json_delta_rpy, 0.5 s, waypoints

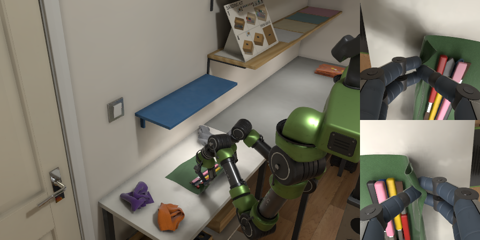R 518 -140 48, -7 0 -100, -100 -1 7, 0, tips 0 -6 143, 12 5 145, -12 6 145. L 518 37 64, -7 0 -100, 100 3 -7, 0, tips 0 4 142, 12 -7 145, -12 -5 145. Camera -189 1071 1093, 55 -67 -50, -76 -64 1

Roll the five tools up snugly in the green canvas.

{"right": {"position": {"x": 31.4, "y": -0.3, "z": 7.8}, "rotation": {"roll": 0.3, "pitch": 8.8, "yaw": -0.3}, "thumb": {"thumb_x": 0.0, "thumb_y": 4.4, "thumb_z": -2.1}, "index": {"index_x": 0.0, "index_y": -2.8, "index_z": -1.3}, "middle": {"middle_x": 0.0, "middle_y": -2.6, "middle_z": -1.2}}, "left": {"position": {"x": 41.3, "y": 1.3, "z": 3.9}, "rotation": {"roll": -0.3, "pitch": 8.4, "yaw": -0.1}, "thumb": {"thumb_x": 0.0, "thumb_y": -8.7, "thumb_z": -4.1}, "index": {"index_x": 0.0, "index_y": 9.0, "index_z": -4.1}, "middle": {"middle_x": 0.0, "middle_y": 7.7, "middle_z": -3.3}}}
